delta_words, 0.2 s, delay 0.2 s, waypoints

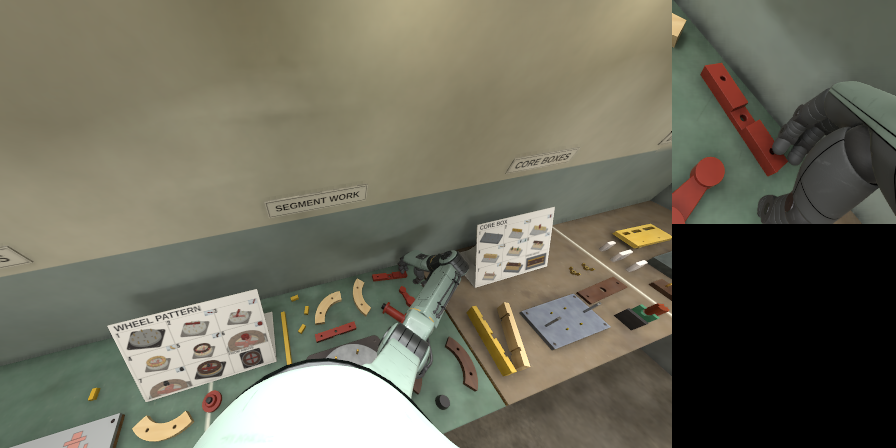R 317 835 525, 7 100 4, -52 0 86, 46, tips 20 23 149, 31 88 150, 8 88 149, -14 49 80. Base. Head -9 45. Camera 876, 0 71 71, 100 0 0

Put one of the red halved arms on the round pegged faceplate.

R down 8 close 1t500500500i500500500m500499500r500500499 B500500500
